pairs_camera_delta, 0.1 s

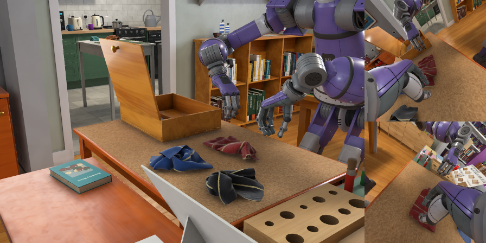R 168 -29 1295, 1 95 30, 44 27 -86, 23, tips 15 29 124, 21 66 125, 4 69 125, -13 68 122. L 275 30 1066, 1 95 30, 62 23 -75, 15, tips 15 -32 124, 21 -63 125, 4 -63 125, -13 -64 122. Base. Camera 1239, -1 -95 -30

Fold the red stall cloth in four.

R: position x=+6 y=+14 z=-5 rotation rx=+0.0 ry=-0.2 rz=+0.0 grip=-6 thumb thumb_x=+0 thumb_y=+7 thumb_z=-2 index index_x=+0 index_y=-5 index_z=-1 middle middle_x=+0 middle_y=-3 middle_z=-1 ring ring_x=+0 ring_y=+0 ring_z=+0 | L: position x=-22 y=+8 z=+27 rotation rx=-0.3 ry=+1.8 rz=+1.0 grip=+3 thumb thumb_x=+0 thumb_y=+3 thumb_z=+1 index index_x=+0 index_y=-1 index_z=+0 middle middle_x=+0 middle_y=+0 middle_z=+0 ring ring_x=+0 ring_y=+0 ring_z=+0
